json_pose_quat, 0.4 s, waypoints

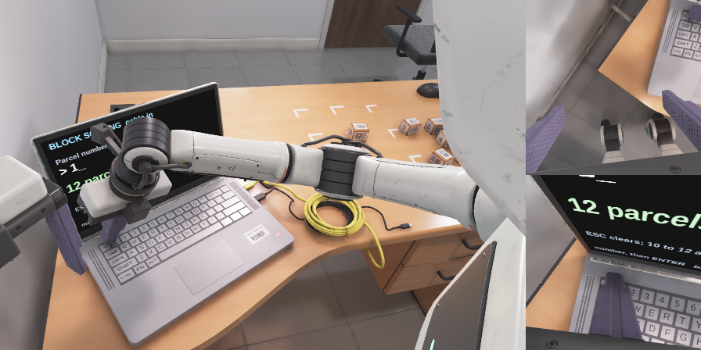R 621 -125 786, 37 13 -92, -26 -94 -23, 0. L 504 67 957, 0 0 -100, 0 -100 0, 128. Camera 220 118 1360, 31 -66 -69, -86 -51 10
{"right": {"position": [0.621, -0.125, 0.786], "rotation": [0.093, -0.969, 0.151, -0.175], "gripper": 0.000}, "left": {"position": [0.504, 0.067, 0.957], "rotation": [0.000, -1.000, 0.000, 0.000], "gripper": 0.128}}

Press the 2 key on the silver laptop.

{"right": {"position": [0.614, -0.142, 0.794], "rotation": [0.094, -0.968, 0.151, -0.175]}}
